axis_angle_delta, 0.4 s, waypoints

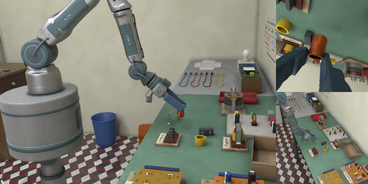R 624 -144 117, 72 -20 -67, 27 96 0, 29. Camera 294 -1305 540, 11 95 -28, 99 -14 -6

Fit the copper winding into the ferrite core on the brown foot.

position: -5.4 -7.1 0.0; rotation: 0.24 0.05 -0.97 0.7; gripper: 1.9
